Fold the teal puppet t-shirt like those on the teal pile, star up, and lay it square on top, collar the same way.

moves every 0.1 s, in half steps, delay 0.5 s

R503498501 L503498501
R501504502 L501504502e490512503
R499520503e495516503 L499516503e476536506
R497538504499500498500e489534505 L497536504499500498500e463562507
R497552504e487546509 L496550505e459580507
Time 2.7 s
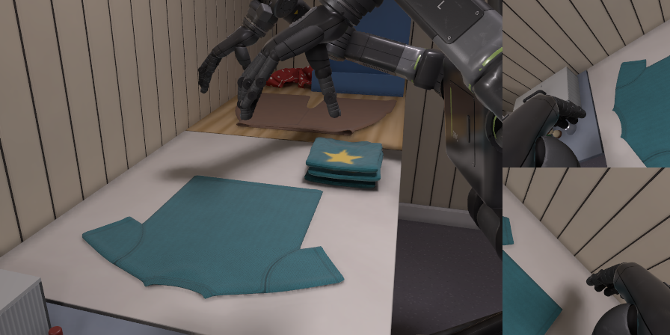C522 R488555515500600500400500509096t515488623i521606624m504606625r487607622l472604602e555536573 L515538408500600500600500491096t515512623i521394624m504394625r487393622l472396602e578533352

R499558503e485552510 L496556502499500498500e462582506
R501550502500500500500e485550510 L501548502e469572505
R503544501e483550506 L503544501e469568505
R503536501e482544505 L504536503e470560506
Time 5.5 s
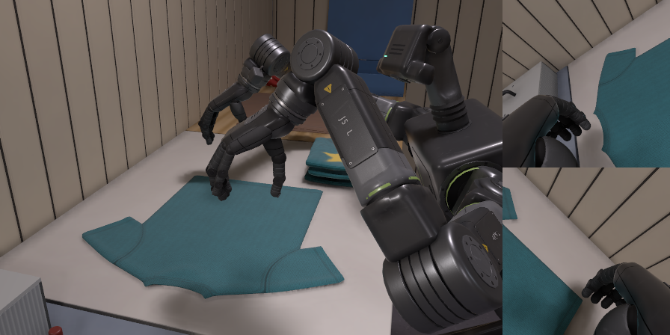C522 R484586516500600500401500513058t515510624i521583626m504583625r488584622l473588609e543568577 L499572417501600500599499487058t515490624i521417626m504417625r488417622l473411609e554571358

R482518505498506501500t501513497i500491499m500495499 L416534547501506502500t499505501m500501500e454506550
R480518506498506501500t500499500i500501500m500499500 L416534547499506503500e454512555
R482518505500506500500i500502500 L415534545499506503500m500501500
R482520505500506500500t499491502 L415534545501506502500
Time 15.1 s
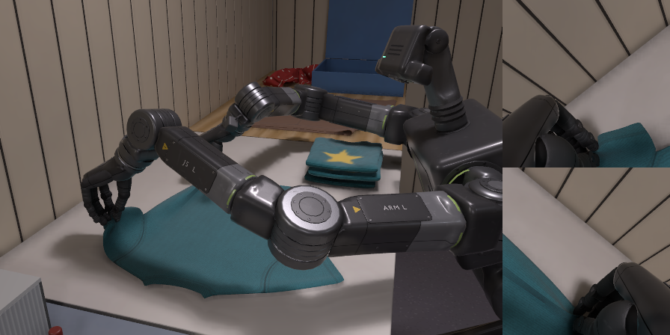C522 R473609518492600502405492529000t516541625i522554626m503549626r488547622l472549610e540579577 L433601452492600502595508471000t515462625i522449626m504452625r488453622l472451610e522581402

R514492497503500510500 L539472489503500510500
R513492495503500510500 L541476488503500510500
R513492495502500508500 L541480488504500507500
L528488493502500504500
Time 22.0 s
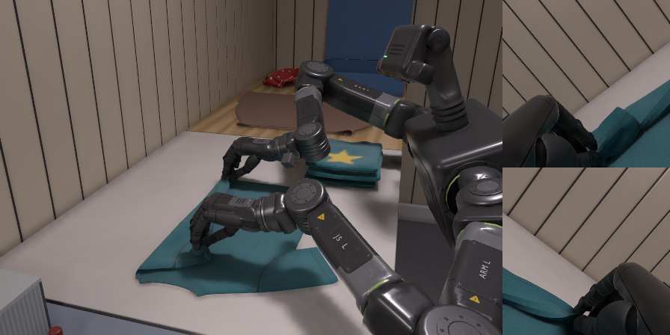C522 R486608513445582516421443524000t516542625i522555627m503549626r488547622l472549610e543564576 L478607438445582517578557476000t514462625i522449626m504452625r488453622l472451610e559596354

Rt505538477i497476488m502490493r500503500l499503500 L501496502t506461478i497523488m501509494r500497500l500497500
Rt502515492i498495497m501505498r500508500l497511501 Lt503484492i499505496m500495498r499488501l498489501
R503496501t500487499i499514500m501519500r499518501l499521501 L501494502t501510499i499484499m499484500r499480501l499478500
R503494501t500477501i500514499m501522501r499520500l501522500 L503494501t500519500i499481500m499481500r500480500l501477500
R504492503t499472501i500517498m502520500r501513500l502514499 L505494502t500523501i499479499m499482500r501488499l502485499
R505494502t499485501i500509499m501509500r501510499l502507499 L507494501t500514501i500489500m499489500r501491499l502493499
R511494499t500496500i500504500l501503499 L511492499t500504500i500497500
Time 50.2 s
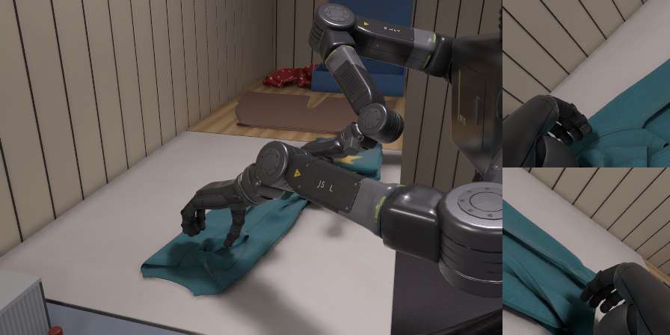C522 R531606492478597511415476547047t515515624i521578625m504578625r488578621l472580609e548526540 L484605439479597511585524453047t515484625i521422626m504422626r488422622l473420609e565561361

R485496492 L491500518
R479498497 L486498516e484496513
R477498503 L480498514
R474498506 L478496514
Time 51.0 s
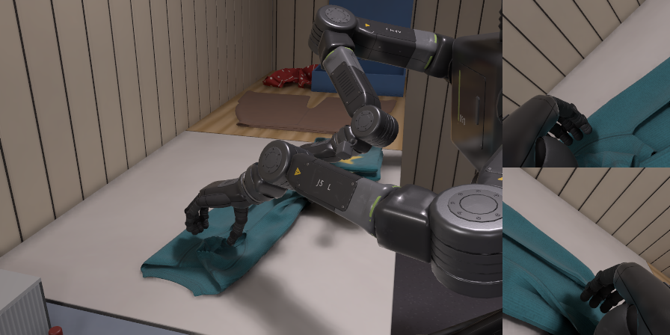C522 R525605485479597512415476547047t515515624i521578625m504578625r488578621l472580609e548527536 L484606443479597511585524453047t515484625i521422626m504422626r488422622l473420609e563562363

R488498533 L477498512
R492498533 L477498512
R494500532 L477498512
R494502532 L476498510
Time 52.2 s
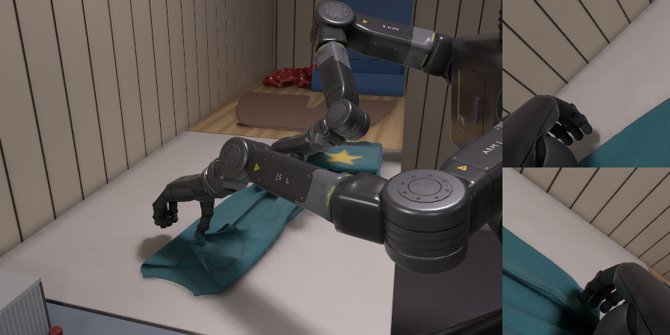C522 R515606499479597511415476547047t515515624i521578625m504578625r488578621l472580609e550525550 L468606449479597511585524453047t515484625i521422626m504422626r488422622l473420609e553562375

R491496518 L485496505
R492498515 L488498506
R491496513 L488496504
R492484511 L490484503
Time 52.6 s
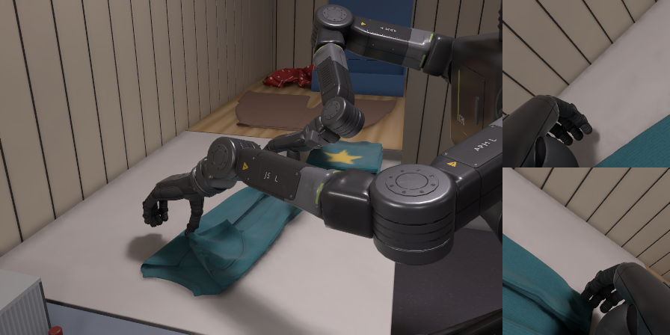C522 R514606505479597511415476547047t515515624i521578625m504578625r488578621l472580609e551528556 L464606450479597511585524453047t515484625i521422626m504422626r488422622l473420609e550562378

R495468507 L493466504e492480506
R498452505 L496450500
R501446502 L497444495
R503460501 L500460496
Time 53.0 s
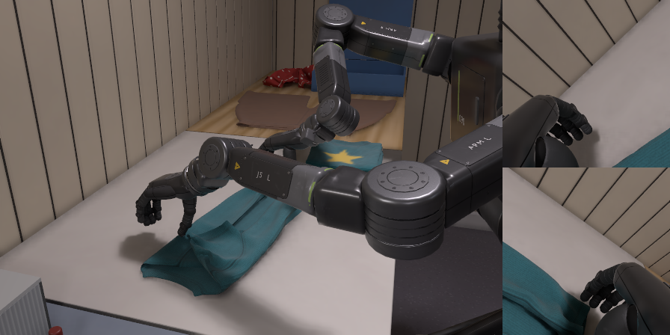C522 R512606508479597511415476547047t515515624i521578625m504578625r488578621l472580609e552527559 L460606451479597511585524453047t515484625i521422626m504422626r488422622l473420609e549562381

hold
hold
hold
R506498499499494498500t500503500i500499500m500499500r500499500l500499500 L507494510498508501500t500499500i500501500m500501500r500501500l500501500
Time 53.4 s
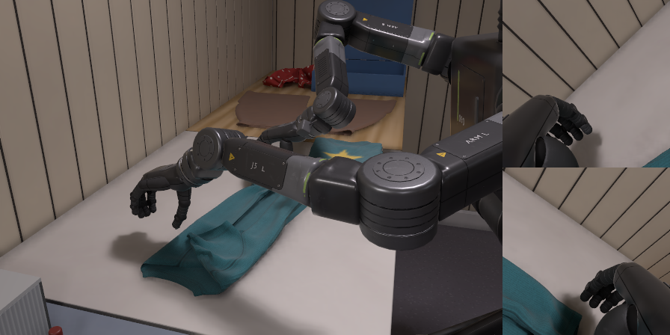C522 R510601510478597511415476547047t515515624i521578625m504578625r488578621l472580609e554524562 L458601452479597511585524453047t515484625i521422626m504422626r488422622l473420609e547559382

R513496495501486497500t500508499i500496499m500498499 L513490516496514502500
R520496494501482497500t500503500i500499500m500499500 L516488523496518500500
R521498494501480497500t500499500 L518490527495520498500
R521498494500476496500 L522492529495524498500
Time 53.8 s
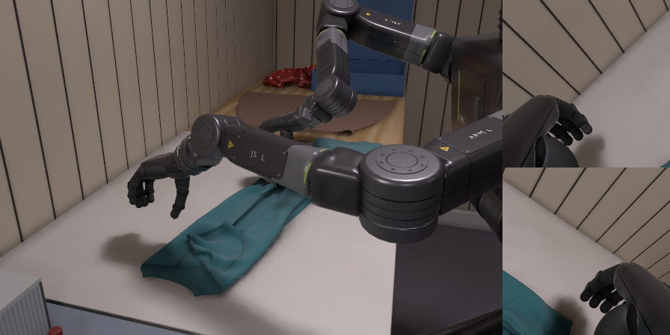C522 R510597510479597511415476547047t515515624i521578625m504578625r488578621l472580609e555521562 L458596451479597511585524453047t515484625i521422626m504422626r488422622l473420609e547557381

R521498492502474495500 L523492531493526499500
R522498491502472495500 L525492532493526499500
R524498490502472495500 L527490536492528497500
R525498492500470496500 L531492538492530497500
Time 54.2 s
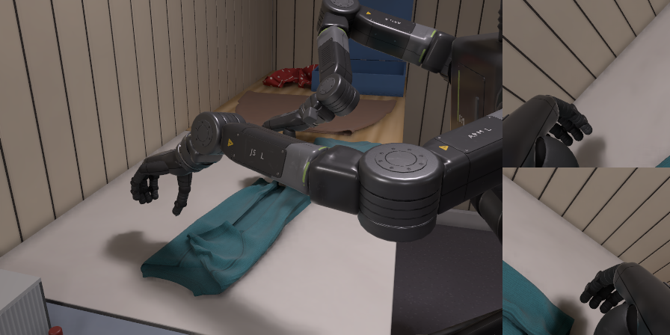C522 R512596509479597510411477540040t515521624i521575625m504576625r488577621l472579609e556520564 L459595453479597511581523446046t515484625i521423626m504423626r488423622l473421609e547557382

R524498490500468496500 L531492543492534497500
R524498490502466495500 L533494544492534497500e488492524
R523496488501464493500 L537494546490534498500
R521496489501464493500 L537496546490536498500
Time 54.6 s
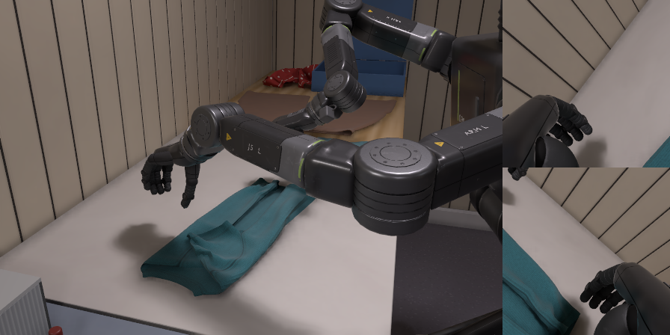C522 R516596507481598508405480523044t515518624i521576625m504577625r488577621l472579609e558519568 L464594459482598510570520431046t515483625i521423626m504423626r488423622l473421609e546556384

R520498490501464493500 L538496548490536498500
R520498490502462495500e520490521 L539496550490536498500
R518498491502462495500 L541496551490536498500
R515496490502464495500 L543498550492538497500
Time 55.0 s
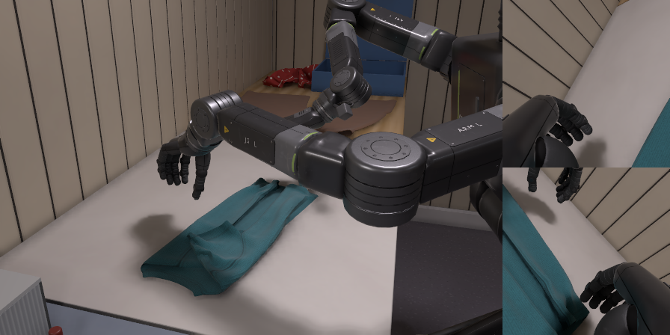C522 R521597505483598505401483502044t515518624i521577625m504577625r488577621l472579609e561518573 L470593468486599508553514416046t515483625i521423626m504423626r488423622l473421609e543555389

R513498491501464493500 L543498550491538496500
R511498490500464496500 L543500550493536495500
R512498492498464496500 L541502551494536496500
R512500492496464497500 L542508548494534496500
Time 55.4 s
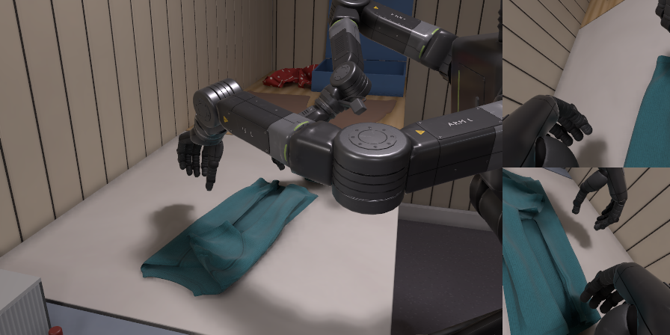C522 R525597502487599502404488476044t515518624i521577625m504577625r488577621l472579609e565517578 L477593477488599504530507405046t515483625i521423626m504423626r488423622l473421609e541554395

R510500493496466497500e512502514 L542510548495532496500
R508500494499468498500e508506512 L541512546495532496500
R508500494499470498500e504512512 L541512544495530496500e494500550
R505500493499472498500e502512508 L539512541495528496500
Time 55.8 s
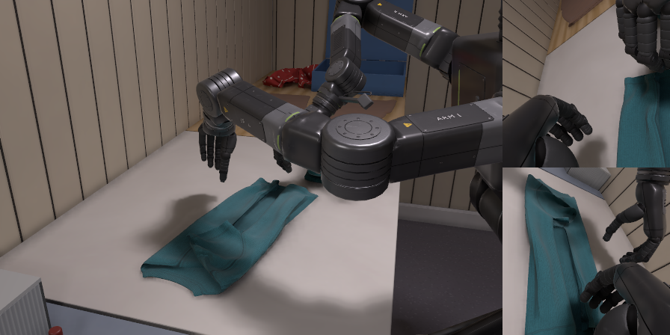C522 R527596500491600500413492451044t515518624i521577625m504577625r488577621l472579609e569515582 L486593487491600501504501400046t515483625i521423626m504423626r488423622l473421609e538554404

R505500493497472499500e502500504 L538510539496526497500
R506502495499474498500e500484491 L536514536496524497500
R504500494499478498500e498482487 L532512533496522497500
R502500495499480498500 L529512530496520497500
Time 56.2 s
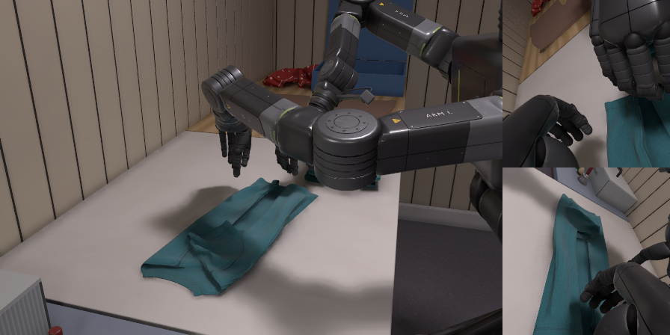C522 R529597499493600497427493432044t515518624i521577625m504577625r488577621l472579609e571515585 L494595497494600499481498402046t515483625i521423626m504423626r488423622l473421609e536555414

R500498496499484498500 L523508524497518499500
R503498496500490500500 L516504514
L509500504500504500500
hold
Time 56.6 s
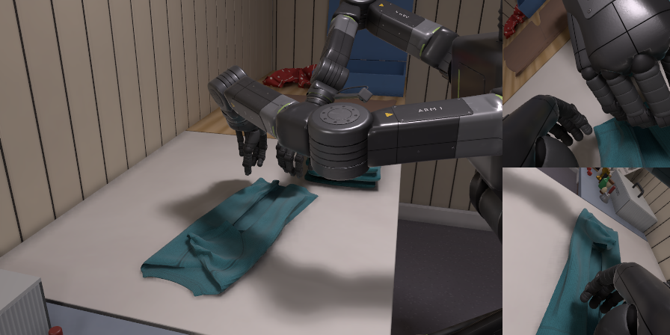C522 R530597498495600495442493419044t515518624i521577625m504577625r488577621l472579609e572515585 L502598505496600496462495407046t515483625i521423626m504423626r488423622l473421609e536555424

hold
hold
L501498497
R503500496 L502498495
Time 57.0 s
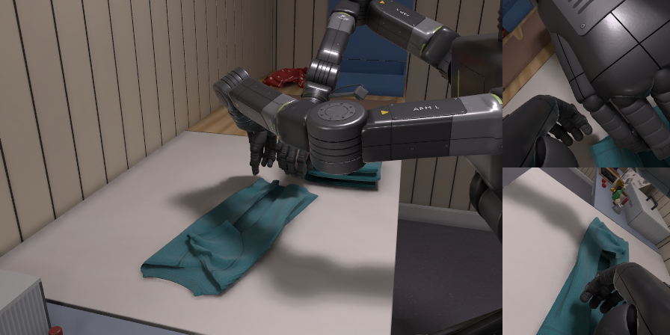C522 R530597497497600494451493413044t515518624i521577625m504577625r488577621l472579609e571513583 L506600511497600495451494413046t515483625i521423626m504423626r488423622l473421609e537556430

hold
R502498495
L501498497
hold
R504498498
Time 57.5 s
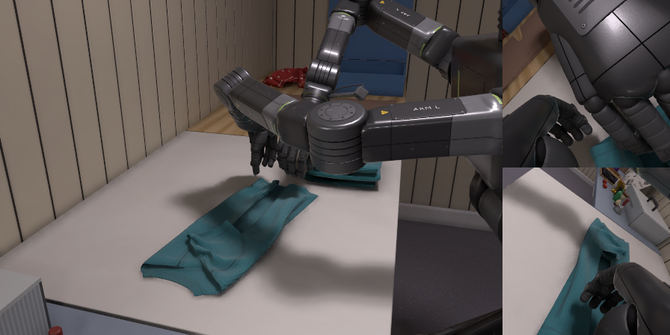C522 R530597497496600494451493413044t515518624i521577625m504577625r488577621l472579609e571513584 L507601511497600495451494413046t515483625i521423626m504423626r488423622l473421609e537556430

R504506498 L504504498
R504520498 L504514498
R502530499 L503522501
R502534499 L503526501
R503534501 L503524501
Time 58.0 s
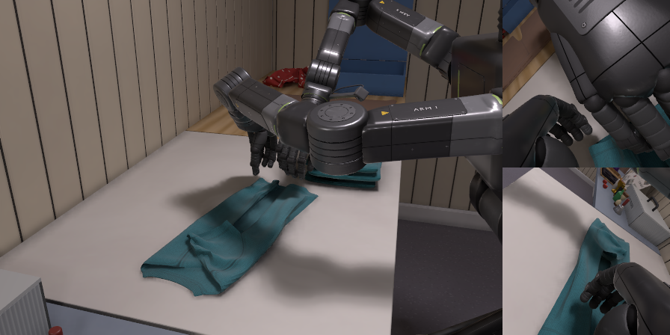C522 R530598497496600494451493413044t515518624i521577625m504577625r488577621l472579609e571513583 L506601510497600495451494413046t515483625i521423626m504423626r488423622l473421609e537556430

R504534500 L502524499
R502528499 L502522499
R502518499 L502516499
R502512499 L502510499
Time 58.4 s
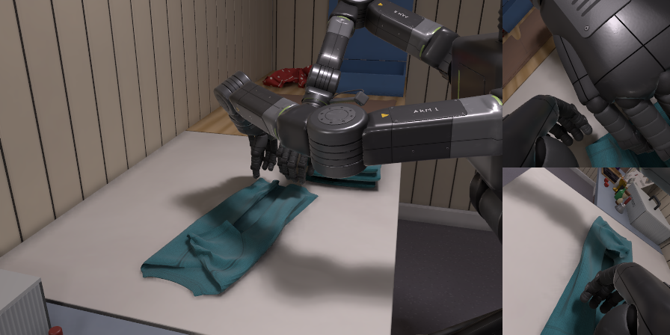C522 R530601497496600494451493413044t515518624i521577625m504577625r488577621l472579609e570515583 L507603510497600495451494413046t515483625i521423626m504423626r488423622l473421609e537558430

R504510498 L504508498
R503510496 L504510498
R501510497 L501510497
R502508499 L501506497
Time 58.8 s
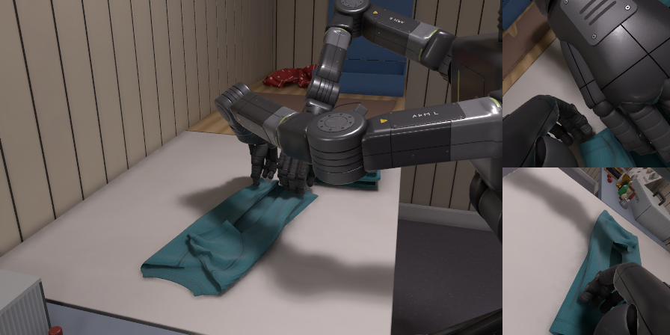C522 R531608497497600494451493413044t515518624i521577625m504577625r488577621l472579609e567522584 L507609511497600495451494413046t515483625i521423626m504423626r488423622l473421609e537561431

R502504499
Rt500499500
L501504497
Lt499499499
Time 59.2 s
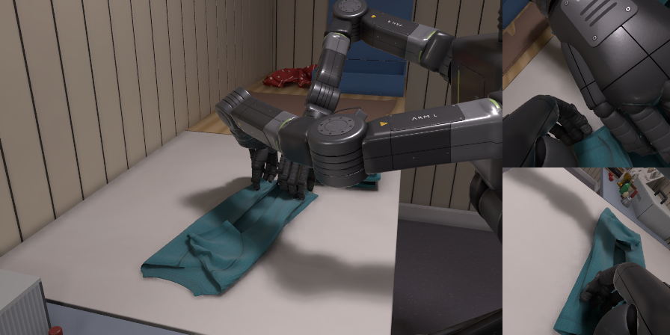C522 R531611497496600493451493413044t515518624i521577625m504577625r488577621l472579609e567525584 L507611511497600495451494413046t515483625i521423626m504423626r488423622l473421609e538562431

hold
Rt500503500i500497500m500497500r500497500l501496500 Lt500496500i500504500m500504500r500503500l500503500
R501502497t500504500i500495500m500495500r500495500l501494500 L500504496t500495500i500505500m500505500r500505500l500505500
R499502494 L498504492i500505500m500505500r500505500
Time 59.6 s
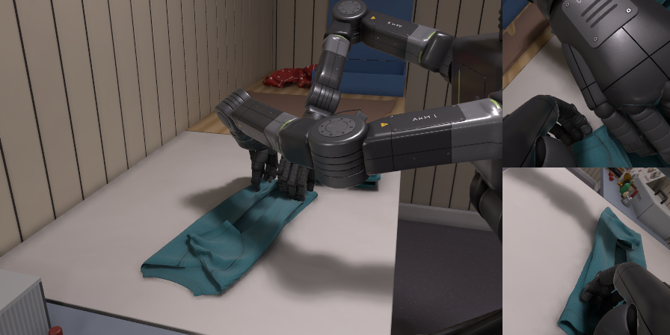C522 R531612497496600493451492413044t515518624i521576625m504577625r488577621l472579609e567526585 L507612511497600495451494413046t515484625i521423625m504423626r488423622l473421609e538562431

R498502492t500504500i500496500m500495500r500495500l500495500 L497504490t500496500i500505500m500505500r500505500l500505500
R499502494t500504500i500496500m500496500r500495500l500495500 L497504490t500496500i500506500m500505500r500505500l500505500
R499502494i500496500m500496500l500495500 L497504490t500496500m500505500r500505500l500505500
R499502494t500504500i500496500m500496500r500495500l500495500 L496504488t500496500i500506500m500506500r500505500l500505500
R498502492t500504500i500496500m500496501r500496500l500495500 L496504488t500496500i500506500m500505500r500505500l500505500
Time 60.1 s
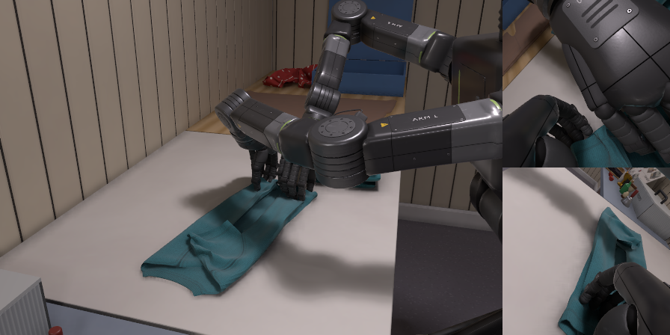C522 R530612497496600493451492413039t515519624i521573625m504574625r488574621l473575609e567526584 L507612511497600496451495413040t515480624i521425626m504427625r488426622l473424609e538562431

R499502494t500504500i500496500m500497501r500496500l500495500 L496504488t500496500i500506500m500506500r500505500l500505500
R499502494t500504500i500496500m500496501r500495500l500495500 L497504490t500496500i500506500m500506500r500505500l500505500
R499502494t500504500i500496500m500496500l500495500 L497504490t500496500i500507499m500506499r500505500l500505500
R499502494t500504500i500496500m500496500r500495500l500495500 L497504490t500496500i500507499m500506499r500505500l500505500
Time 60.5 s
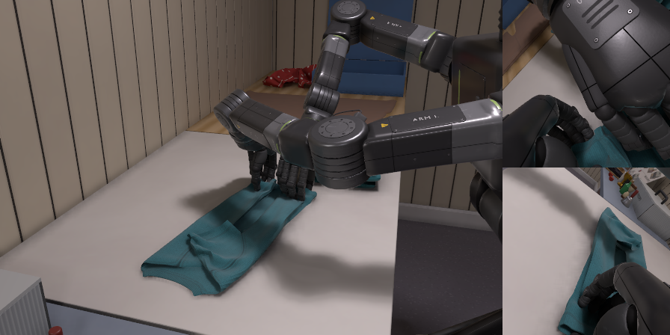C522 R530612495496600493451492413031t515523624i521568625m504569625r488568621l473569609e566526583 L506612510497600496451495413030t515476624i521430626m504433626r488433622l473430609e538562430

R499502494t500505500i500496500m500496501r500495500l500495500 L497504490i500506500m500506500r500505500l500505500
R499502494t500505500i500496500r500495500l500495500 L497502490t500497500i500504500r500505500l500505500
R499504494t500505500i500496500m500497501r500495500l500495500 L497502490t500497501i500505500m500505500r500506500l500505500
R499504494t500505500i500496500m500496500r500495500l500495500 L497504490i500506500m500506500r500506500l500505500
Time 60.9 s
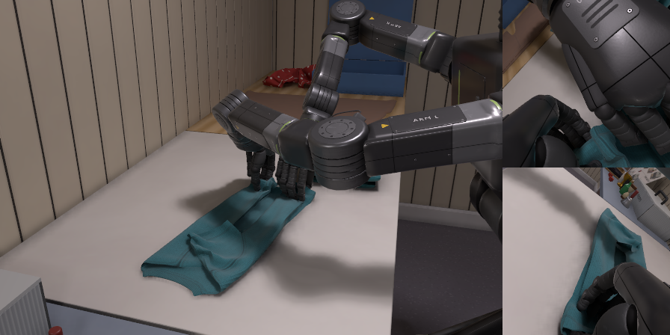C522 R529611494496600493451492413021t515527624i521563625m504564625r488563621l472562609e565526582 L506612509497600495451494413018t515471624i521437626m504440626r488439622l472436609e538562430

R499504494t500506500i500495500m500496501r500495500l500495500 L497504490t500496500i500506500m500507499r500506500l500505500
Rt500507500i500495500m500497501r500495500l500495500 Lt499494500i500508499m500507499r500505499l500506500
Rt500508500i500495500m500496501r500495500 Lt499496499i500505498m500504498
Rt500509499i500495499m500501500r500495500 Lt501477492i499514495m501509496
